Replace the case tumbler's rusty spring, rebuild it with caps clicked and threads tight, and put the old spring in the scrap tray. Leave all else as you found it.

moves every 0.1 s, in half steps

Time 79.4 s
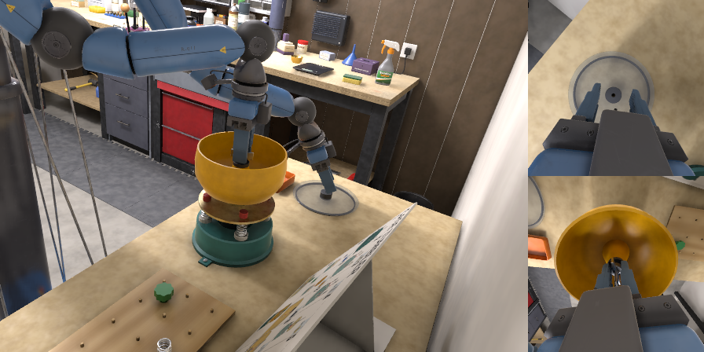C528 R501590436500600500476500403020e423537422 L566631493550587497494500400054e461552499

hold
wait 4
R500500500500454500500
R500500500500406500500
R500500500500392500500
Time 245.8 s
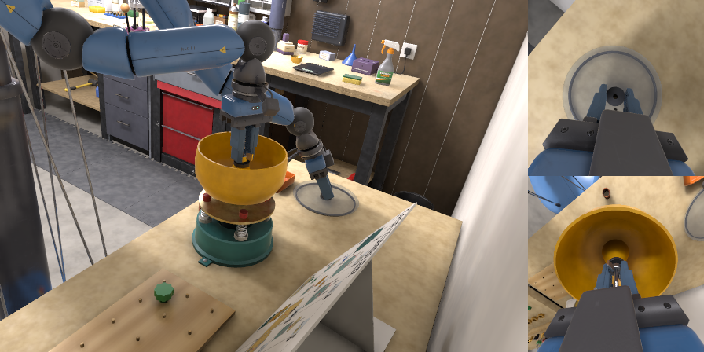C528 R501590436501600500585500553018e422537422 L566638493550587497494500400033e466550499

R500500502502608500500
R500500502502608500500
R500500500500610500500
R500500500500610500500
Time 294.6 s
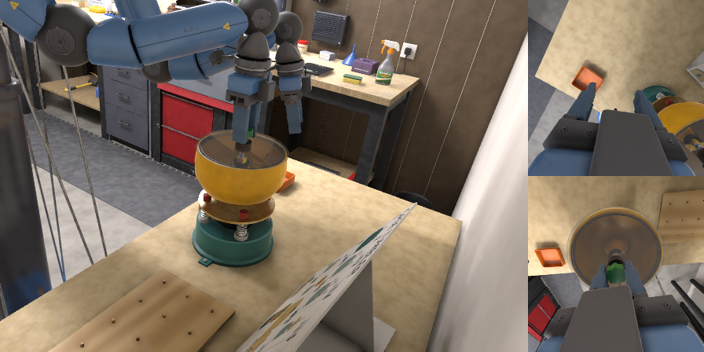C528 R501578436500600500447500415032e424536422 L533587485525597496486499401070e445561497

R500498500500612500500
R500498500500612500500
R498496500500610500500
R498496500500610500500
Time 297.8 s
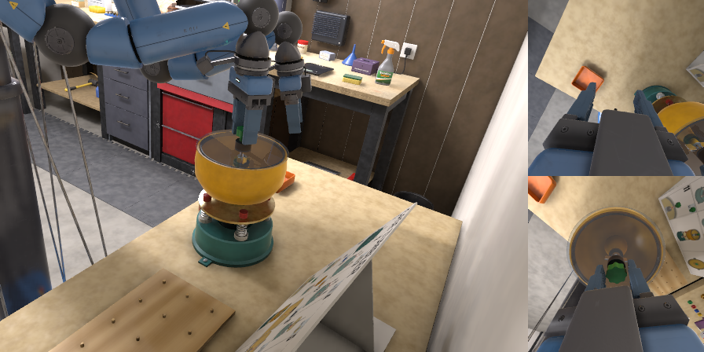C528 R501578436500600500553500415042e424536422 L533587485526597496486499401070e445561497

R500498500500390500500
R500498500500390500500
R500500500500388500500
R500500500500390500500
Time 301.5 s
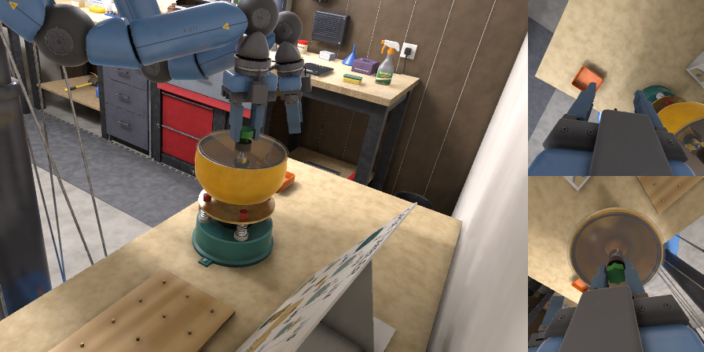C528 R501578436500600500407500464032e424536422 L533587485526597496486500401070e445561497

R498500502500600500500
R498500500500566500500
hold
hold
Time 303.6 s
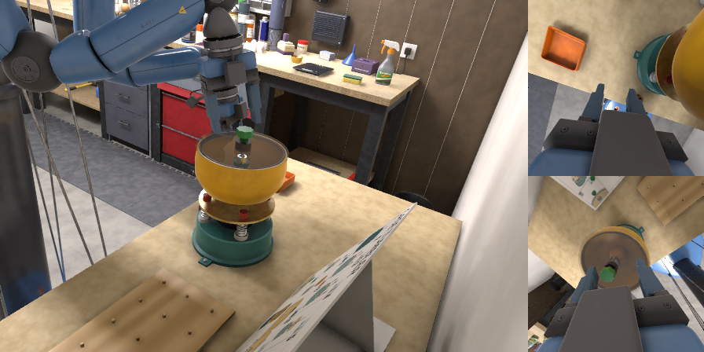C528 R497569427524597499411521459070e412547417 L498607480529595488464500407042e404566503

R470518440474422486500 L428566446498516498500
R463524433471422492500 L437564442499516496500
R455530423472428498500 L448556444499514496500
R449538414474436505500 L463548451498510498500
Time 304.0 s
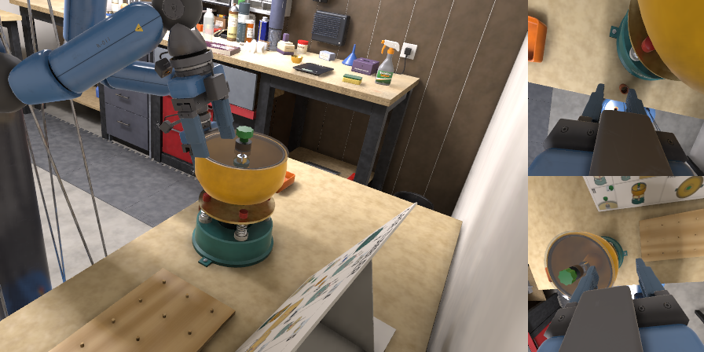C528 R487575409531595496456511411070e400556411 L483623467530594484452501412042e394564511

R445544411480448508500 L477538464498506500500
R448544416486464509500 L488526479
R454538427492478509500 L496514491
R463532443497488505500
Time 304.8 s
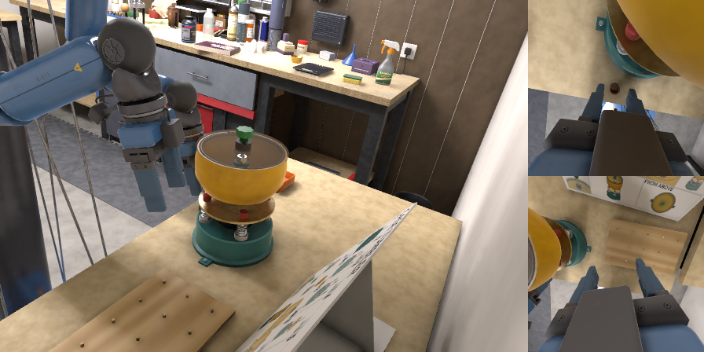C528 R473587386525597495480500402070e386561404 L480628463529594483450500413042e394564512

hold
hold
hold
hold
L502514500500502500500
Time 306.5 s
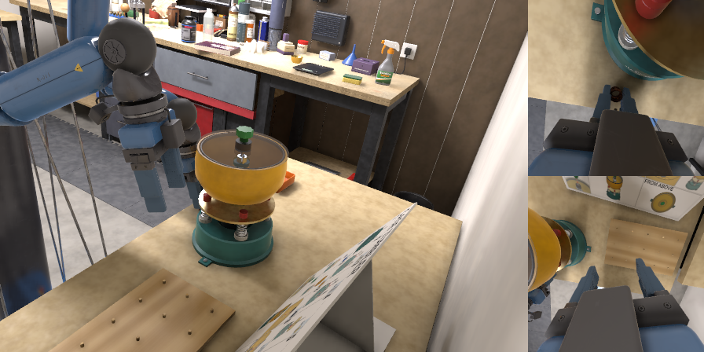C528 R473587386525597495480500402070e386561404 L481638463530594483450500414021e396564511

hold
hold
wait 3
L500488500
L504474503500498500500
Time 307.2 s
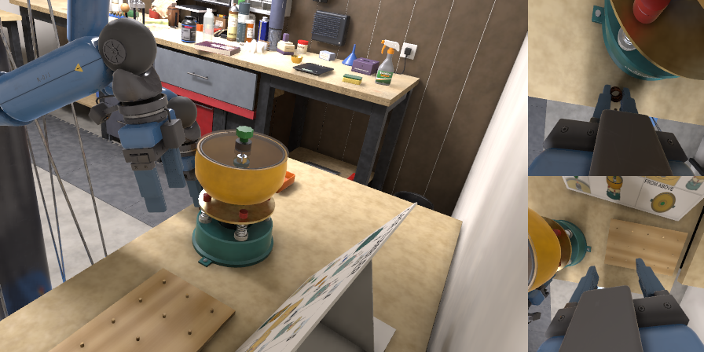C528 R473587386525597495480500402070e386561404 L481636463530594483450500414021e396564512

L517464518500490502500
L535460536500480502500
L558462557502470502500
L574468575502464500500
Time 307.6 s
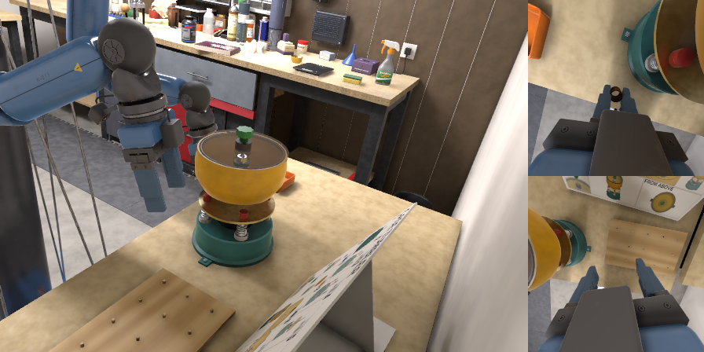C528 R473587386525597495480500402070e386561404 L490628472531594488466500406021e397565508

L582474585502466500500
L586480587502468500500
L586484587502470500500
L584490585502472498500
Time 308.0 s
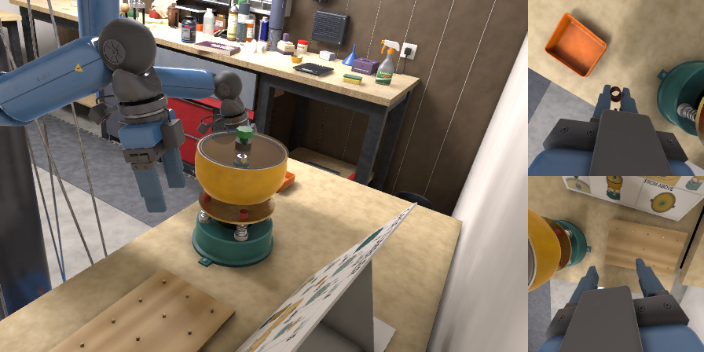C528 R473587386525597495480500402070e386561404 L509624491533594496489500401021e408566502

L583494583502474498500
L578500578502476498500
L564506565500482498500
L549510549500488498500
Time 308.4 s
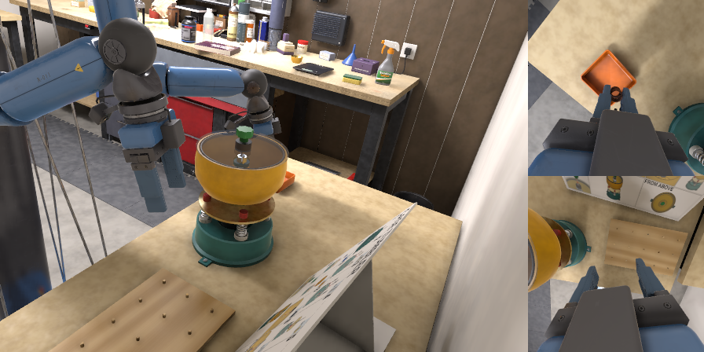C528 R473587386525597495480500402070e386561404 L524625507534594502504500400021e424566502

L530512531500492498500
L515512515
L505506505
hold
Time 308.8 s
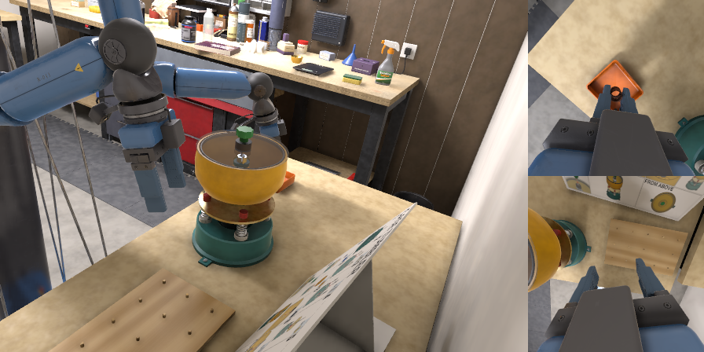C528 R473587387525597495480500402070e386561404 L528627510534594503507500400021e428565503

hold
L500500500500498500500
hold
hold
hold
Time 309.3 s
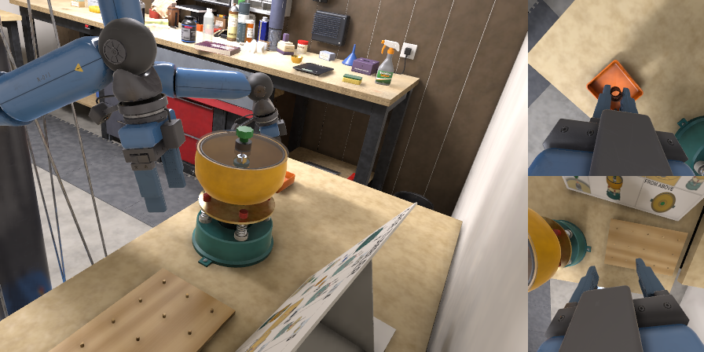C528 R473587386525597495480500402070e386561404 L528627510534594503508500400021e428565503

L498512500
L496528497
L496538497500502500500
L498540500
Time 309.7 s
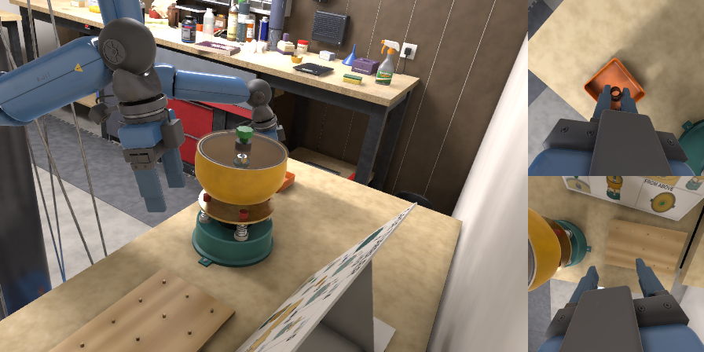C528 R473587386525597495480500402070e386561404 L527632510534594503507500400021e428565503

L500532502
L500520500
L500510500
L500502500
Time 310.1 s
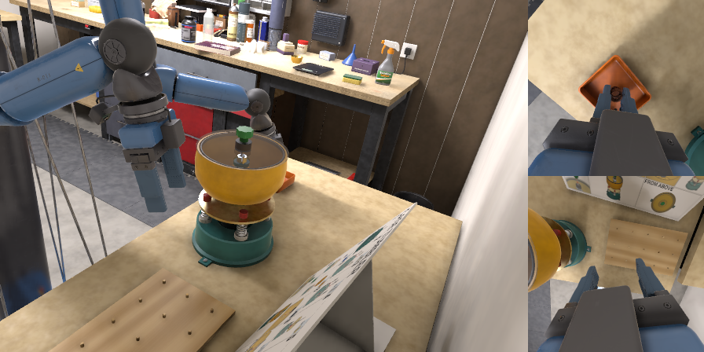C528 R473587386525597495480500402070e386561404 L527637510534594503507500400021e429565503

hold
hold
L500500500500500500517
hold
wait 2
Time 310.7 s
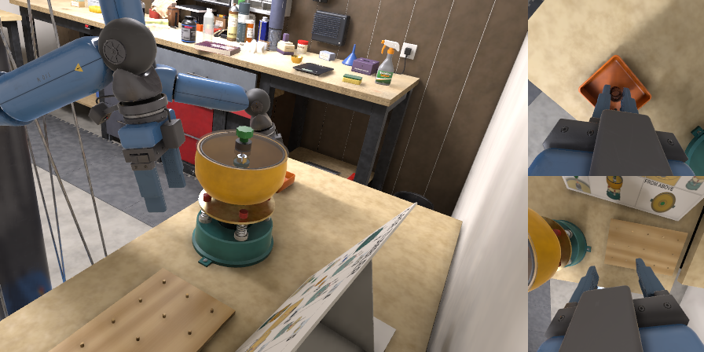C528 R473587386525597495480500402070e386561404 L527637510534594503507500400022e429565503

hold
hold
L500496500
L500484500
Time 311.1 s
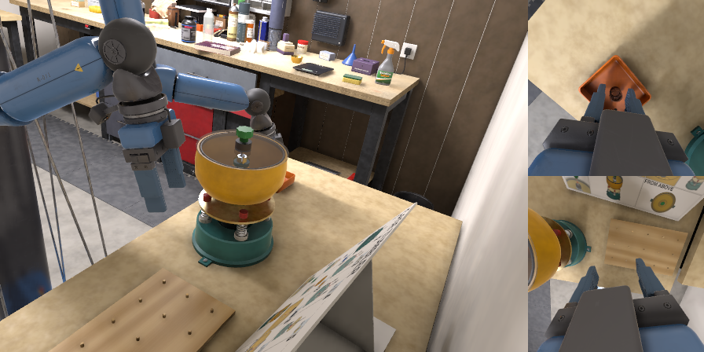C528 R473587386525597495480500402070e386561404 L527637510534594503507500400038e429565503

L500468500500500500532
L500444500
L498424502501500506500
L491416504499498522500
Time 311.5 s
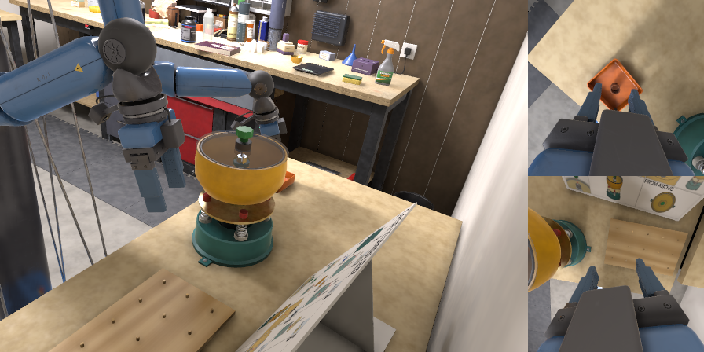C528 R473587386525597495480500402070e386561404 L527623510530595503507501400058e428565503

L486418507496496538500
L485430511495494542500
L485446513497496536500
L487466512497498524500
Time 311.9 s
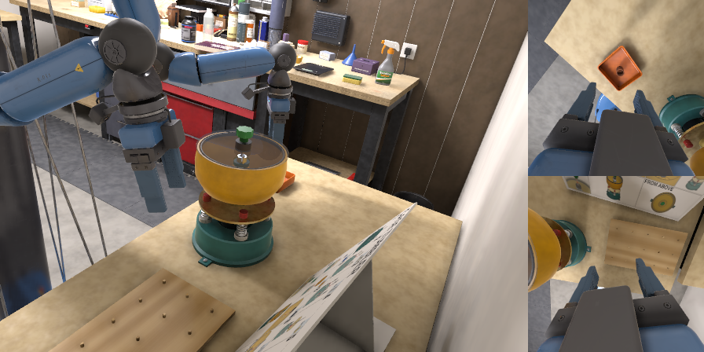C528 R473587386525597495480500402070e386561404 L524609513504600500510500401070e441562504

L490480510499498514500
L492490507
hold
hold
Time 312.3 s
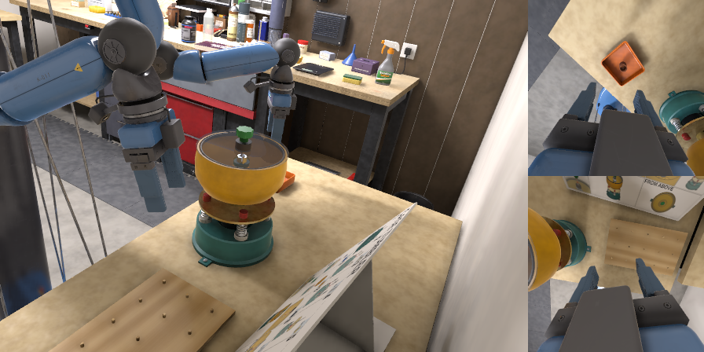C528 R473587386525597495480500402070e386561404 L522607514500600500511500401070e444561505

hold
hold
hold
hold
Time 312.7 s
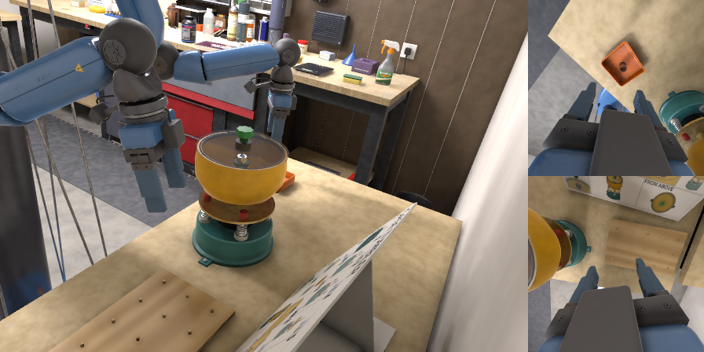C528 R473587386525597495480500402070e386561404 L523608514500600500511500401070e444561505

hold
hold
hold
hold
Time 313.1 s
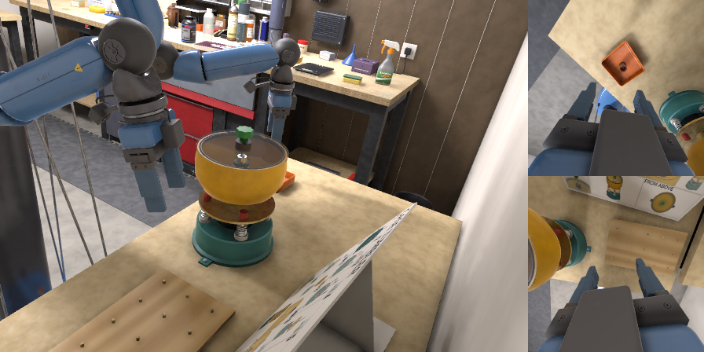C528 R473587386525597495480500402070e386561404 L522607514500600500511500401070e444561505

hold
hold
hold
hold
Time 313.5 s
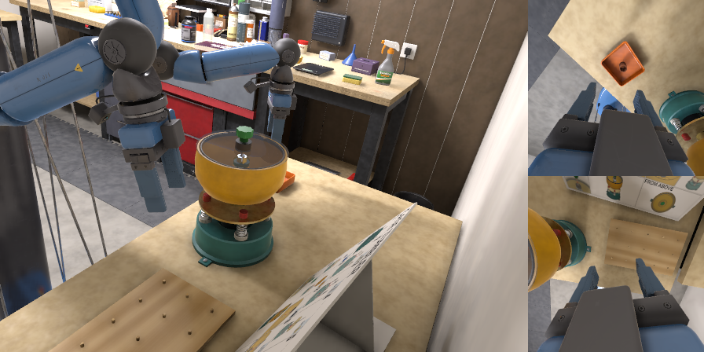C528 R473587386525597495480500402070e386561404 L522607514500600500511500401070e444561505

done
